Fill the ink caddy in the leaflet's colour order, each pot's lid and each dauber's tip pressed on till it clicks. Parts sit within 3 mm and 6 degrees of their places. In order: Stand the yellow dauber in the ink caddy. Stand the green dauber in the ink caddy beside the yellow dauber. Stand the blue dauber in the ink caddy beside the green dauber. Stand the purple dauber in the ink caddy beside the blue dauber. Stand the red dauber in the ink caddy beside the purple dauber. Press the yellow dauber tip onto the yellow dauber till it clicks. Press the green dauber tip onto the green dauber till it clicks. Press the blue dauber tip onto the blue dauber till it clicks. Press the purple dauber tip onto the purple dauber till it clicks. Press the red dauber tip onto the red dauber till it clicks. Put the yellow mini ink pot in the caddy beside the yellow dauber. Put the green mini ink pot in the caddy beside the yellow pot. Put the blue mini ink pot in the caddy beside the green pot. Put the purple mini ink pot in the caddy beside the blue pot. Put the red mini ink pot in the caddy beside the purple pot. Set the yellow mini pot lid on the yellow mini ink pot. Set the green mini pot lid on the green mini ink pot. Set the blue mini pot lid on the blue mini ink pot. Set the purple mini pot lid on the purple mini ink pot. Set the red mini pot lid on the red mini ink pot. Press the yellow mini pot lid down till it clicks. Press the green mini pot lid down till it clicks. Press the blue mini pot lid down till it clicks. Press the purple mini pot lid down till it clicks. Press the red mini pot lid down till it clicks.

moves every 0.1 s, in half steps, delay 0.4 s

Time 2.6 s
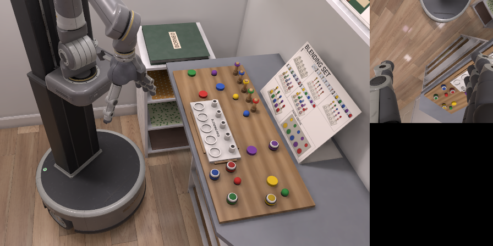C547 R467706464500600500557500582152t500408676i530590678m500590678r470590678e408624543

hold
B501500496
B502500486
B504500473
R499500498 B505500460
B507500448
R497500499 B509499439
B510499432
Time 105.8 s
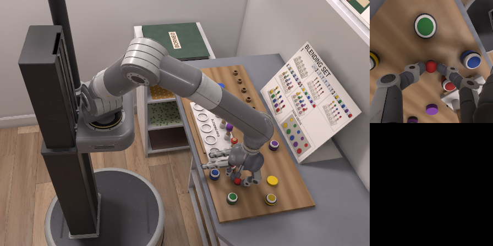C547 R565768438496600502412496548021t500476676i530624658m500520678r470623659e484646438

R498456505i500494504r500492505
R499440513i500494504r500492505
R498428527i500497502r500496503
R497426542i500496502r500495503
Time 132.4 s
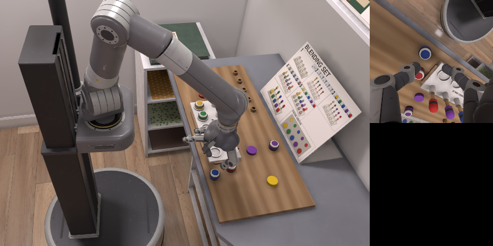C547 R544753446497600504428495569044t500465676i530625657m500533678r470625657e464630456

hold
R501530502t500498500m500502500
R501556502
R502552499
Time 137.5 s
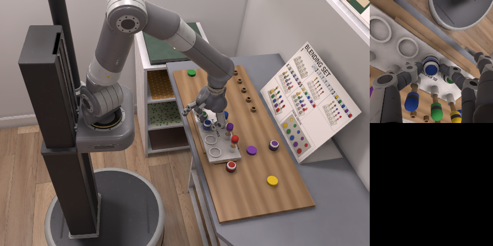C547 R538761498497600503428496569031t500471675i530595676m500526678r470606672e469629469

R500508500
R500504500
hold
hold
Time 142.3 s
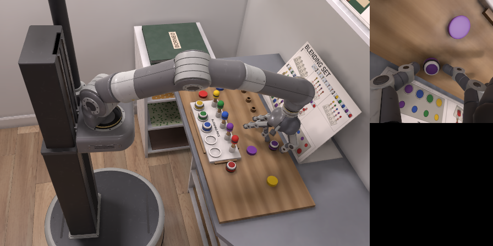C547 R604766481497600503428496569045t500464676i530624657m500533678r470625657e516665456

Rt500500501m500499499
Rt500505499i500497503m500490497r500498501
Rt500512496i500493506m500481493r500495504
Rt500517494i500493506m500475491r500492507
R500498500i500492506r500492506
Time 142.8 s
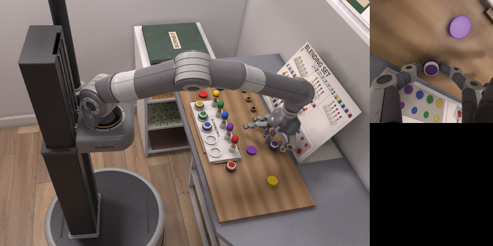C547 R604767481497600503428496569035t500470676i530624657m500528679r470625657e516665456

R500490500t500517494i500492506m500476491r500492506
R500476500t500516495i500492506r500492506
R498460501i500492505m500475491r500492505
R494444500i500492505r500492505
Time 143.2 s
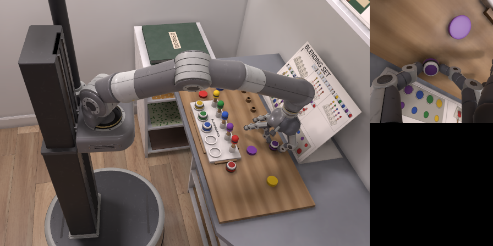C547 R604767481497600503428496569032t500471676i530619661m500526677r470620661e516665456

R474432500i500492505r500492505
R451424500i500492505r500492505
R430430502i500492504r500492504e434438492
R419442502r500495502
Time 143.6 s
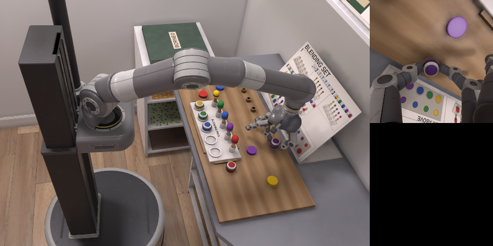C547 R604762481497600503428496569031t500471675i530610668m500526677r470611668e514663456

R413456502
R407464505i500496502r500496501
R403474504
R402482502
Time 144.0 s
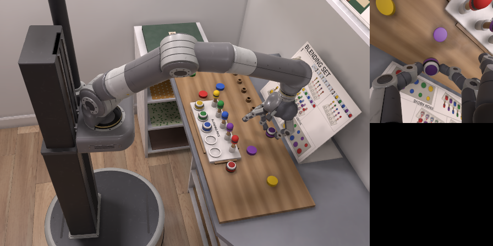C547 R594747481498600503428497569031t500471675i530601674m500526677r470601674e503651456

R402492502
R400504503
R405520503
R413536502
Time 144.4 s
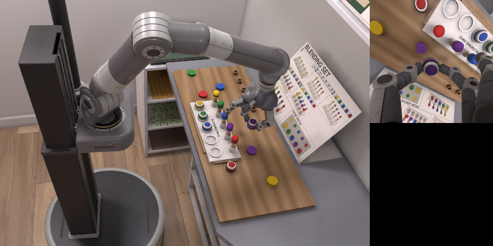C547 R574739482498600503428497569031t500471675i530596676m500526677r470595676e485638458

R434558501
R455570501
R478566500
R494552500
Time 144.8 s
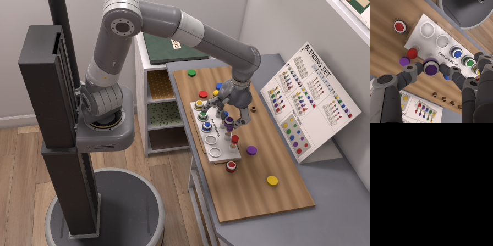C547 R553739482498600503428497569031t500471675i530595677m500526677r470594676e466628467

R500532500
R500516500
hold
hold
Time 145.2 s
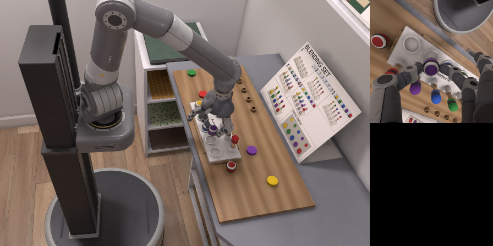C547 R542753482497600503428496569031t500471675i530595677m500526677r470594676e464627469

hold
R500502500
R501506502
R501510502
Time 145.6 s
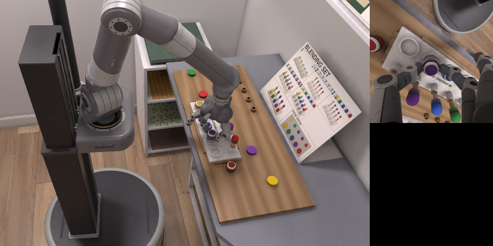C547 R542758482497600503428496569031t500471675i530595677m500526677r470594676e467629466

R500510500
R500508500
R500508500
R500510500
R500510500
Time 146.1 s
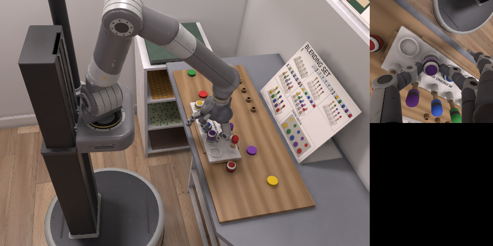C547 R542759483497600503428496569031t500471675i530595677m500526677r470594676e468629465

R500508500
R500508500
R500510500
R500510500
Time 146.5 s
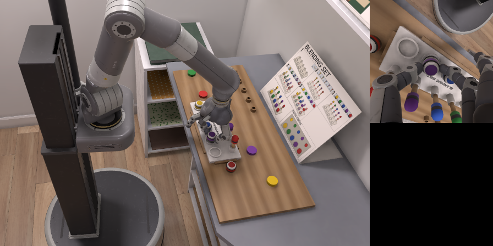C547 R542761483497600503428496569031t500471675i530595677m500526677r470594676e469630464

R500506500
R500502500
hold
hold
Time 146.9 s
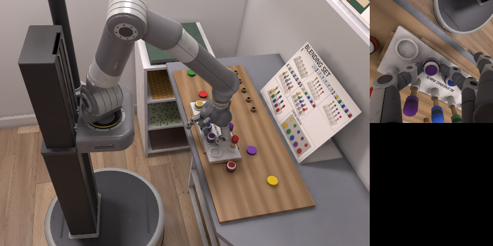C547 R542763483497600503428496569031t500471675i530595677m500526677r470594676e471630463

Rt500508498m500487497
R500500500t500500499m500499500
Rt500498500m500501500
Rt500497500m500502500
Rt500497500m500503499
R500498500t500496500i500502499m500504500r500502499
R500484500t500497500
R502466499i500513493r500513494
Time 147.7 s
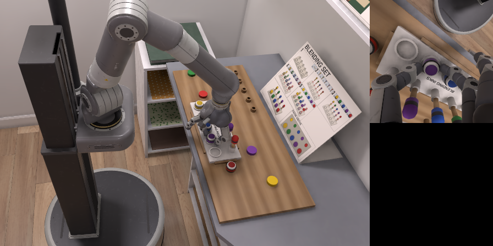C547 R542764483497600503428496569036t500469675i530595677m500528678r470594676e471630463

R502444495500498500500i500517491m500502500r500516491
R509430484500494500500i500520488r500520488
R520426464500484500500i500516489r500518488
R534430444500474500500i500510492r500514490e489502487
R543450429501468502500i500508493
